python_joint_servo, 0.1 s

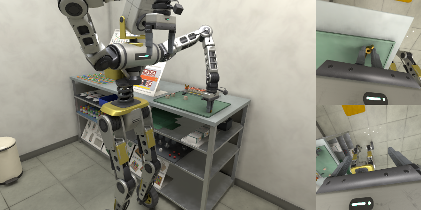R joints 148 39 -115 99 -45 98 -126, 365 -173 1267, 0 0 -100, 0 -100 0, 110. L joints -48 131 -2 115 -82 30 32, 332 373 876, 0 0 -100, -12 -99 0, 17. Torso joints 464. Base. Camera 839 -754 1326, -60 73 -34, 76 64 2
right.servo_j([2.580, 0.673, -2.001, 1.732, -0.793, 1.718, -2.197])
right.gripper.move(0.110)
left.servo_j([-0.832, 2.282, -0.029, 2.015, -1.424, 0.517, 0.560])
left.gripper.move(0.017)
torso.move(0.464)
base.move(0.000, 0.000, 0.000)

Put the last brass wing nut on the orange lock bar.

right.servo_j([2.581, 0.674, -2.001, 1.733, -0.792, 1.718, -2.197])
left.servo_j([-0.754, 2.270, -0.052, 2.041, -1.390, 0.559, 0.524])
left.gripper.move(0.009)
